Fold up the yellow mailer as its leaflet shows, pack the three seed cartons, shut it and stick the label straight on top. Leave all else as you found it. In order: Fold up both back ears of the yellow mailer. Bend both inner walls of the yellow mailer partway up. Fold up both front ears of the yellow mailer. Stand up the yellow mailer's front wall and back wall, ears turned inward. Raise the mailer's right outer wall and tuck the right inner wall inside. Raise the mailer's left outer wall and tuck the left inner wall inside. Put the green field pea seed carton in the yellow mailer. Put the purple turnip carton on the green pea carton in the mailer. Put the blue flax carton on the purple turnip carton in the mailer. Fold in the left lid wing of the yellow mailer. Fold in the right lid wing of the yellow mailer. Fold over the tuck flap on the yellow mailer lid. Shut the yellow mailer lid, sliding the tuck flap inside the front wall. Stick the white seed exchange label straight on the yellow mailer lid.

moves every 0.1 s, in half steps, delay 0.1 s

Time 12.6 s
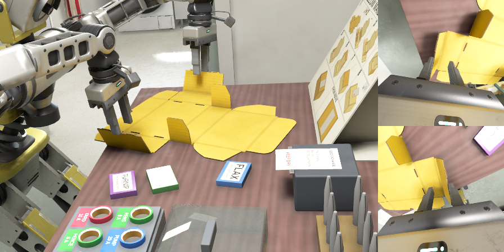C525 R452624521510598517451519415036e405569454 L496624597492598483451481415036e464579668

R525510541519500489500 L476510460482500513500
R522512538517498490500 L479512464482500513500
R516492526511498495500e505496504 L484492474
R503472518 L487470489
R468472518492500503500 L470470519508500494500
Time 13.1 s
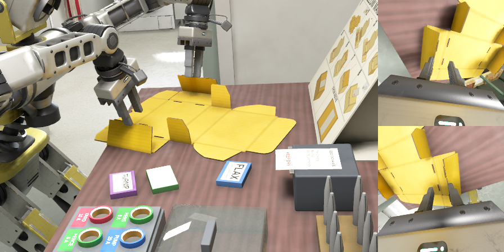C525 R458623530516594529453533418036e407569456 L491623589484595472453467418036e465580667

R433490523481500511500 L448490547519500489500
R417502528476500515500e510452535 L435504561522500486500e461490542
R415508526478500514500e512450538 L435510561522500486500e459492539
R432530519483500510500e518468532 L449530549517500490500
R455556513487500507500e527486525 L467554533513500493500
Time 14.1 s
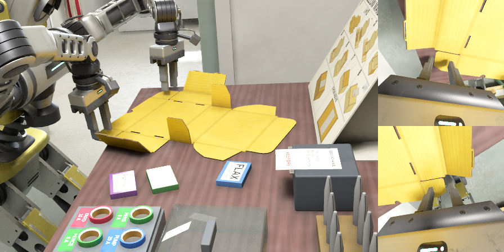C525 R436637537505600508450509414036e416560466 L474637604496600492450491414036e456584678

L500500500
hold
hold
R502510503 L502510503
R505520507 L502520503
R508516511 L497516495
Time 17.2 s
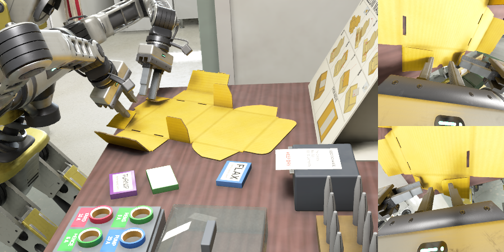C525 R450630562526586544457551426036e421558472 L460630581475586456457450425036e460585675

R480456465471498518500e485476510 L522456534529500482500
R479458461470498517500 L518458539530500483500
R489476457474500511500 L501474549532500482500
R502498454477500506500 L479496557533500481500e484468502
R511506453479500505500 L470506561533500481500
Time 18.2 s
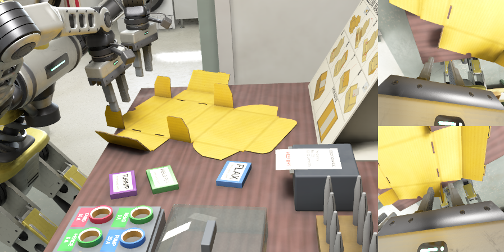C525 R448622545511599509451514414036e418554473 L458622601501600500450500413036e457573673

hold
hold
R526514489492502496540 L507504507501504502464
R553530477483504490540e520494525 L513508515501506502500
R566536472477506489540e524492534 L512518516500506500500
R563534472478506486526e526494536 L503526510
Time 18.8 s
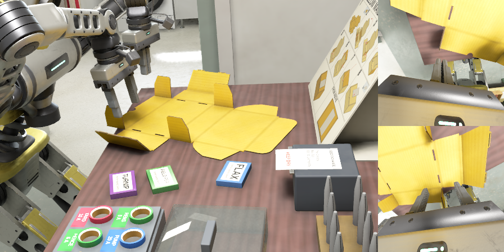C525 R455626542516599501450509414076e421553478 L460624603500600500448500415000e456575675

R559534472478504486500e527498535 L499528506
R553534477480504485500e528498536 L498528501
R534536486482504481500e522494538 L497530502
R515538494483502480500e518492536 L497528502
R505534497491498487500e514498527 L502518499
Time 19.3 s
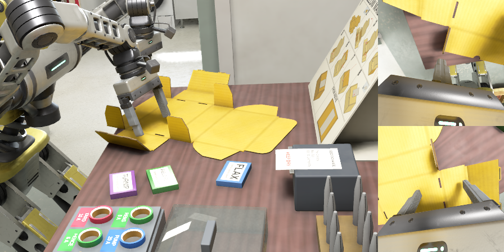C525 R468636536529594482447500415102e428552487 L459631604500600500447500415000e456578676

R502530499497498495500 L507506495
R502526499 L508500494
R499536498500500503500 L511498495
R499538498 L516490491
L521482488
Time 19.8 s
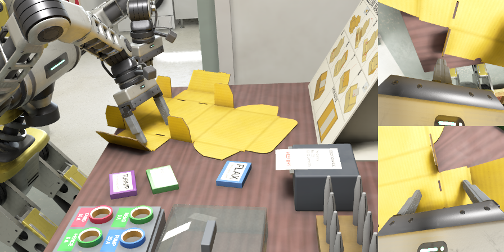C525 R469639536535591479448500415102e429552490 L461632603500600500447500415000e458578675

L524476485
L526474484
L530476481
L533480481
L534486478
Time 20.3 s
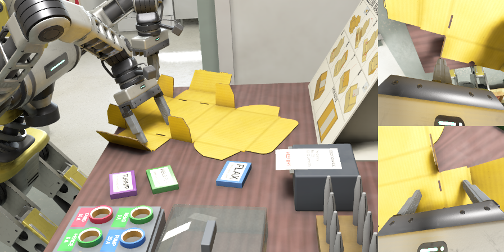C525 R469639536535591478446500416102e429552490 L467626600500600500447500415000e460575670

L535490477
L537494476
L539500475
L537508473e514492475
L536514474
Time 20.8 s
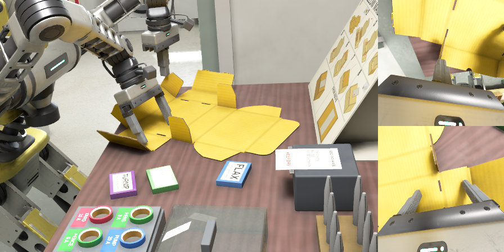C525 R469639536535591477445500416102e429552490 L474623594500600500447500415000e464572664

L533524477
R492538499500492507500 L528532480
R493536497495492496500 L516532488
R493536497489494488500
R493536497486496483500
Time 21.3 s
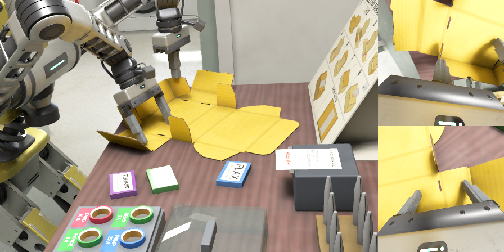C525 R469639536540588474446500416102e430550494 L481624590502600499447501415000e466572661

R496536498486496483500 L500524500
R496536498490496490500 L504512495
L511500487
L544498466
L579498448
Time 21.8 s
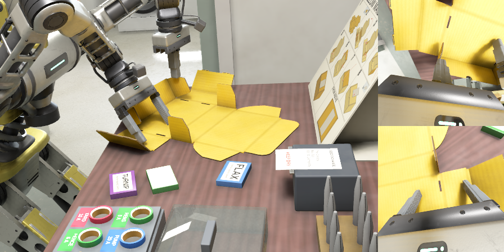C525 R469638537547583470446500416102e430549498 L482623588500600500447501415000e468572657

L594496442e529496427
L598494442e526496423
L600494443e525502415
L600498443e522508410
L598504444e521514402
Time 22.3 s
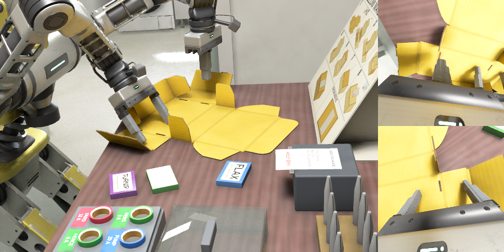C525 R469638537548583470446500416102e429549498 L506621574500600500447500415000e476572635

L593508448e515520401
L561508469
L523504488
hold
hold
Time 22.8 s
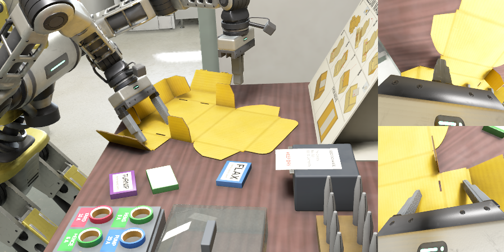C525 R469638537548583470447500415102e430549498 L521622565500600500447500415000e478575622

hold
hold
L504504499
L507504500
hold
hold
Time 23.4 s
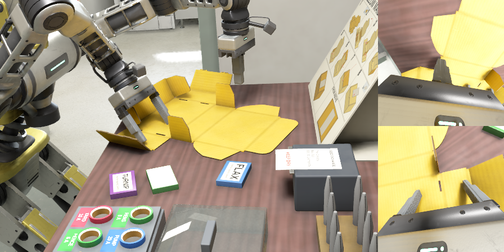C525 R469638537548583470447500415102e430549498 L522622565500600500447500415000e478575622

L502504499
hold
L503512498
R499536491 L506526498
L506538498501502502500
L506542498
R499536491494500495500 L500538500500502500500
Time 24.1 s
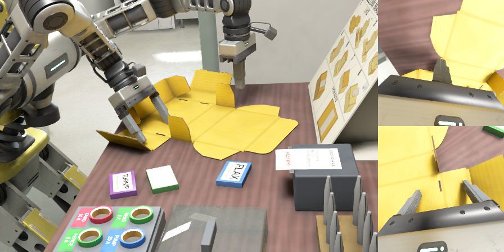C525 R469638537548583470447500415102e429549498 L522627565500600500447500416000e479578622

L492532506500502500500
R500536490 L485516510498502497500
L483496510495500493500
L484480512493500490500e491476543
L482476513493500490500
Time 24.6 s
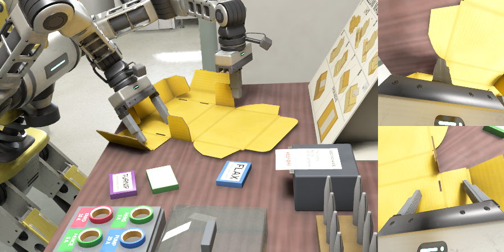C525 R469638537548583471448500415102e429549497 L519631567504600498446500416000e478577630

L480478514492500489500
L478482514492500489500
L476486515492500489500
L473488517493500490500
R501536487494508495500 L471492518493500490500
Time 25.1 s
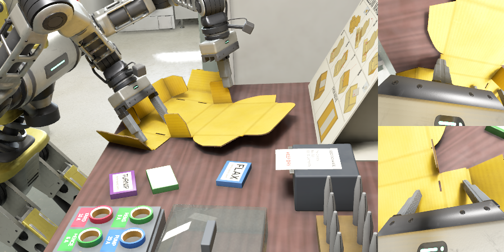C525 R469638537548583472449500414102e429549497 L514625571517598489446500416000e474574643

L471496518493500490500
L471500518493500490500
L470506519493500490500
L468510518493500490500
L468518518493500490500
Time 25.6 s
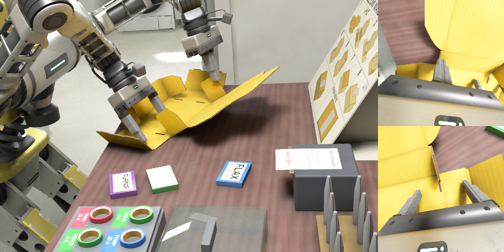C525 R469638537549583472449500414102e429549497 L506622575529594482446500416000e470573655

L470524517494500492500e482506537
L472530515494500492500e483508534
R503528488491508491500 L478532511495500496500e489512525
R506514488488510484500 L489530505
R507508490486508480500
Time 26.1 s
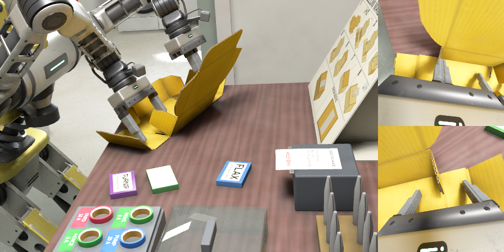C525 R469638537549582470448500415102e429548499 L499623579539589475446500416000e465574663

R507508495 L506522501502500503500
hold
L503510500
R500508497
R500508497498500497460
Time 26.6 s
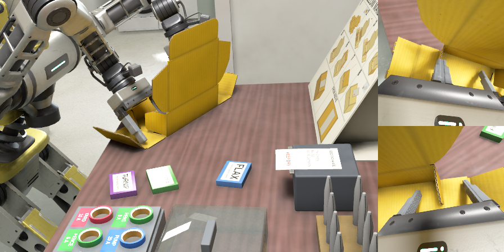C525 R469638536554577466446500416102e430548502 L499625579538589476445500416000e466575663

R500508497498500497460
R500508497498500497460
R502508499499500498460
R502508499499500498460
R500508500500500500466
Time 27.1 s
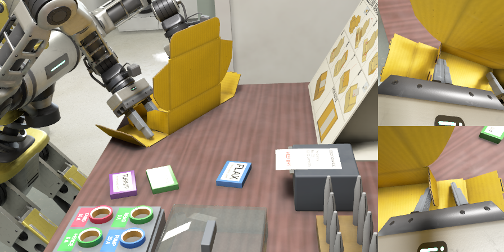C525 R469638536555576465446500416023e430548503 L499625579538589476446500416000e466575663

hold
hold
R499508498498500501500 L499492498
R499510498496500501500e503498515 L497474495
R499510498496500501500 L502470516505500507500
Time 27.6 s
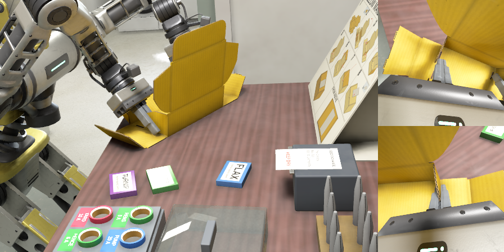C525 R470638536556575465446502416002e430547504 L499624579537590476446500416000e466574663

R498510497496500501500 L519486558511500519500
R498512497494500499500 L535502590515500528500
L538506598518500532500e489512523
L537504599519500530500e492506516
L537502599519500530500e497506507
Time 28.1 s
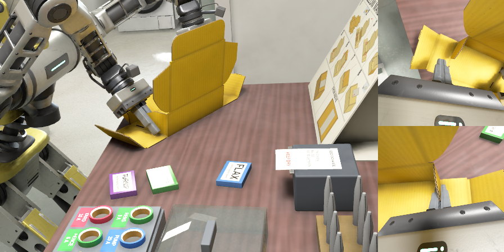C525 R470638536557575465446502416002e430547505 L505622597518597487446499416000e463576669

R498510497496500501500 L531518588517500527500e502512503
L523540567515500521500e506516501
L515568541509500513500e507522503
L505590514
L500578500
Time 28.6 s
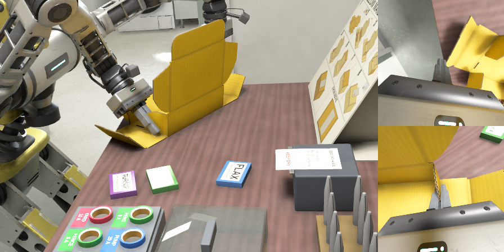C525 R470638536557575465446502416002e430547504 L511632615499600498446498416000e464582670

L498540497
hold
L502500499
hold
R499510498496500501540 L503486500
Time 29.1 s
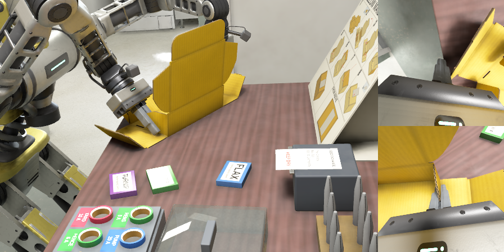C525 R470638536557575465446502416002e430547504 L511640614499600498446498416000e464583670

R499506498497500500540 L505458504
R499504498498500501540 L505434504
R500500500501500502540 L499428498
R495496503506504505540 L485436493501502502500e494472495
R488490511512510513519 L465450488503506500500e488474501
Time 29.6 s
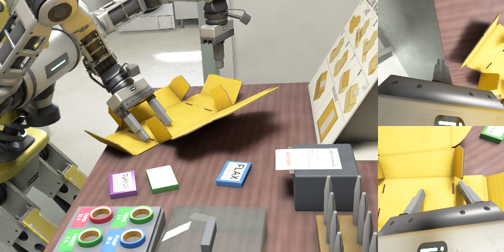C525 R469638537555576465445502416097e430547504 L510625614499600498445498416000e463579669

R482484516516514523500 L448466486502508499500
R480482520517514524500 L438482485502510499500
R477484524519514526500 L432494485500512500500
R477486526519512526500 L430496484500512500500
R474484533519510526500 L430496481500510500500
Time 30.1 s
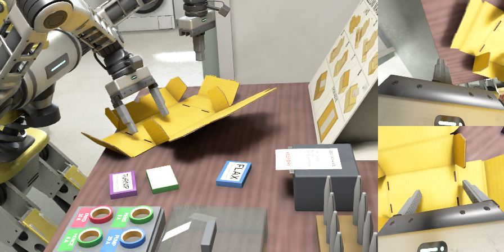C525 R464633542533590473435501424101e429548496 L494619610500600499438500422000e459577673

R471484543520506525500 L433496479501510502500
R469486549523502525500 L436498472501508502500e495482496
R469486549523500525500 L440500462501506502500e502478486
R485490550517500520500 L456500465
R512498551 L478500484
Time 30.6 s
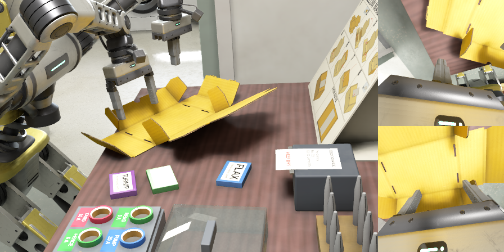C525 R457629554511599490433500426101e432553494 L478619602500600501433501426000e459573671

R532504551502500503500e524506547
R538504549
R525502521499500498500
R501504470495500493500
R494506430493500490500
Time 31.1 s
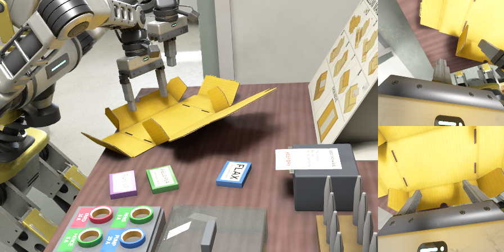C525 R463630561511599489433499426101e435554501 L478619602500600500433500426000e459573671

R508510418492500489500
R523512419490500490500
R528514419490500490500
R521512436491500491500e482498468
R511506470
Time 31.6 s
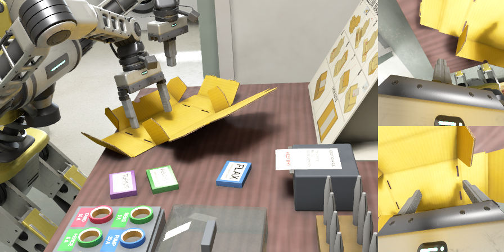C525 R467633540520596482433500426101e430553489 L478619602500600500433500426000e459573671

R504500495
hold
hold
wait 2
L499498498
L497498500
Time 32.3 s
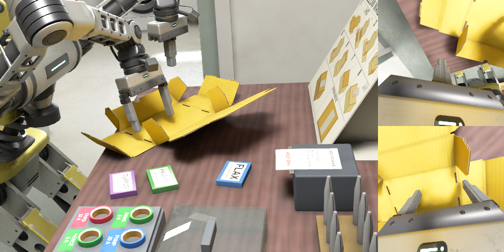C525 R468633539521596481433500426101e429553489 L478619602499600500433500426000e459573671

hold
hold
hold
R500500500500500500460 L512494459497502495540
R496500498500500500460 L528490419491502491540
R481498484510500503460 L534490400490504490540
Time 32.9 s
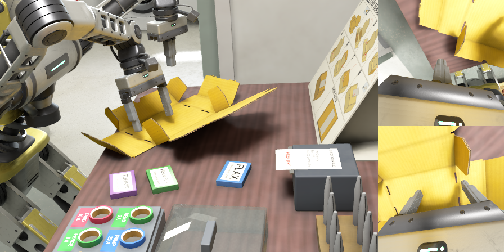C525 R468633540521596481433500426065e429553489 L479618597502600498432500426022e462570665

R463494475516500506460 L534498404489502488540
R453490469520500508460 L541522416488502487540e528494446
R451490469520500508500 L550550432486502483526
R452492471520500508500 L555566443484500484500
R452492471520500508500 L553570447483500483500
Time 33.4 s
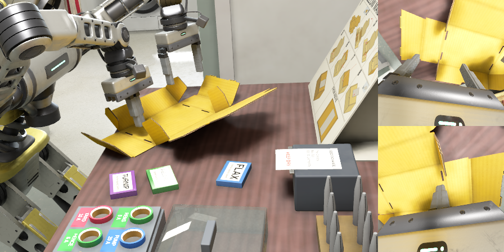C525 R457631532516599496433508427000e418557470 L490623575513598488431501428102e471571651

R450492475519500509500 L542570462479500478500
R447492484517500507500 L524564478478500476500
R447494508511500505500e469504481 L510546493484500484500e500520517
R452498532505500504500e494482509 L503528498
R461500545 L503518500
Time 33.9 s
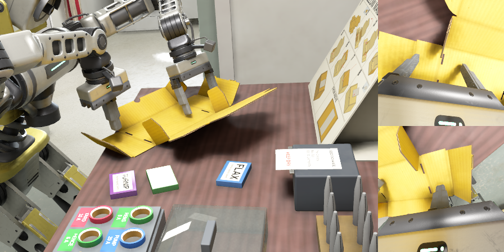C525 R444629530510599510432515428000e408560461 L498639567528592474431500428102e473578653

R475500547 L500520503
R507502547500494500500 L499522513503494500500
R536500543500490500500 L496522522503488500500
R550500543501486502500 L497522530504486502500
R545496539500486500500 L496522532505484504500
